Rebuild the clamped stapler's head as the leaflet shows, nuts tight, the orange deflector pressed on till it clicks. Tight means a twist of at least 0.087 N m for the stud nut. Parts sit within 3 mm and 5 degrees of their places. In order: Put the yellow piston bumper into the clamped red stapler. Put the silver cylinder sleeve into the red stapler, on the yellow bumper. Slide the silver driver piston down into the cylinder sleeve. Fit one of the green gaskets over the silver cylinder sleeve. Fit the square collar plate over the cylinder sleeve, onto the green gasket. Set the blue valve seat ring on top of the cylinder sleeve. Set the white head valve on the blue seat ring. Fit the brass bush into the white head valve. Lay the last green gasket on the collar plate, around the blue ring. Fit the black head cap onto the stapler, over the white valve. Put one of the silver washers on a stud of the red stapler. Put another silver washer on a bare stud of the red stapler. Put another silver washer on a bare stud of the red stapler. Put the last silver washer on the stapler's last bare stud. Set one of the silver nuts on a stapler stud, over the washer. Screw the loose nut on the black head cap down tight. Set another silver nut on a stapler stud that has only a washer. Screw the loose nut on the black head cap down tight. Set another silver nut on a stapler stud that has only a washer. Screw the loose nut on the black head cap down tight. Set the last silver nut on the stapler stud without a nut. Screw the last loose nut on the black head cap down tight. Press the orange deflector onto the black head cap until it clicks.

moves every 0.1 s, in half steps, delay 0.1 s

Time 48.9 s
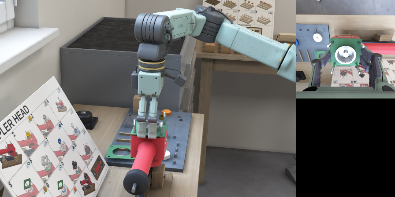C520 R505615519500600500485500401083e546565599

R500500500500500500508
hold
hold
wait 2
R500486500
R500472500
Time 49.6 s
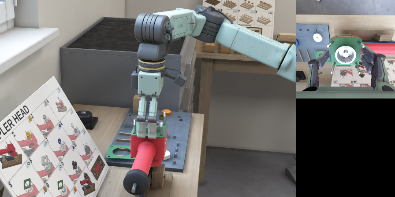C520 R505615519500600500485500401091e546565599

R500452500
R501442503
R499440518
R497452537500498500505
R491474571
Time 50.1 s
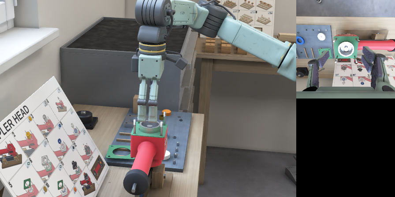C520 R505603520500600500485500401091e548560598

R490498598
R487516618
R488528625501502498500
R488538620
R486544619
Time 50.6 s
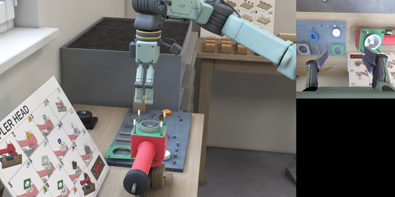C520 R502603546500600500486500401097e556562616

R487548622
R488550620
R489554614
R488556613
R488560616
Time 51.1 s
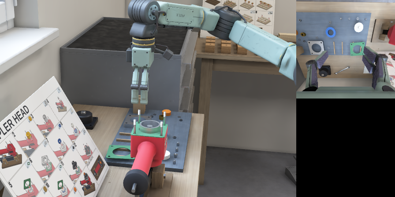C520 R500615576500600500485500401096e567571634

R489560611
R490566610502502501500
R489570607
R491568592
R494564575
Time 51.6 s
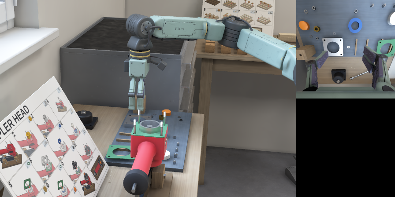C520 R497632605500600500485500401097e577582645

R496548544
R497534521
R499516506
hold
R500500500
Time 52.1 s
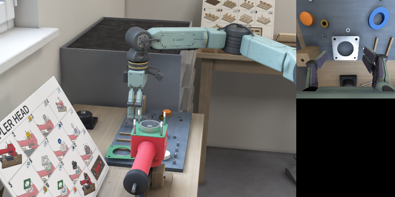C520 R496643616500600500484500401097e580588648

hold
hold
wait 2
R501514498
R503530499
R503538499
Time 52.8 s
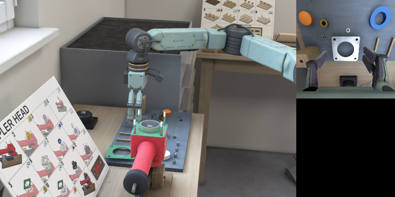C520 R496645616500600500485500401096e580588648

R500534500
R500520500
hold
R500500500
R500500500500498500479
hold
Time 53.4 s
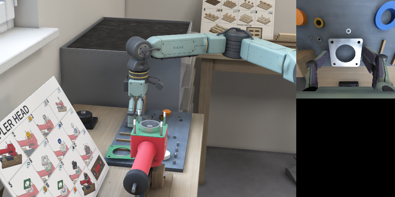C520 R496651616500600500485500401097e581591648

hold
hold
hold
hold
hold
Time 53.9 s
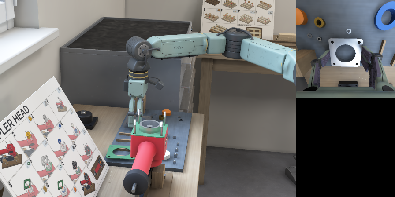C520 R496651616500600500485500401084e581591648

hold
hold
hold
R500488500
R500470496
R502444480
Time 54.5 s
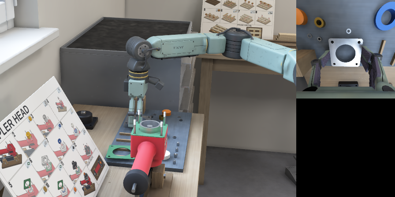C520 R496650616500600500485500401084e581591648

R504424461
R505412436
R508408414
R510414402
R510418395
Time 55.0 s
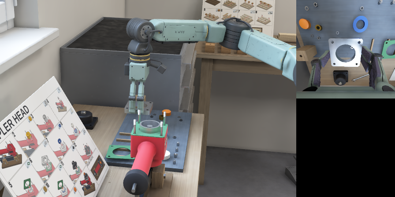C520 R497631604500600501485501401084e577581645

R509426392
R510430390
R512432387
R512436384
R512440380
